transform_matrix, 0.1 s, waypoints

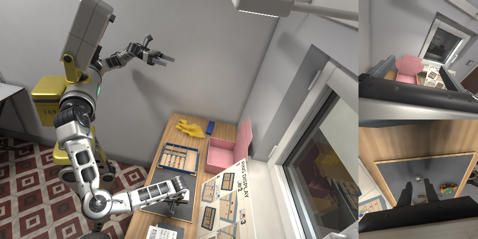R 431 -361 55, 5 22 -97, -97 24 0, 30. L 449 149 530, 85 -52 -7, -51 -85 14, 110. Base. Camera 253 -822 903, 24 77 -60, 97 -21 12
right matrix: -0.232 -0.971 0.054 0.431 -0.945 0.238 0.224 -0.361 -0.230 0.001 -0.973 0.055; gripper: 0.030
left matrix: 0.130 -0.512 0.849 0.449 0.079 -0.849 -0.523 0.149 0.988 0.135 -0.070 0.530; gripper: 0.110
base: 0.000 0.000 0.000

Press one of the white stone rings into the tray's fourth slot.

right matrix: -0.228 -0.972 0.052 0.431 -0.948 0.233 0.217 -0.360 -0.223 0.000 -0.975 0.056
left matrix: 0.130 -0.512 0.849 0.448 0.079 -0.849 -0.523 0.148 0.988 0.135 -0.070 0.530
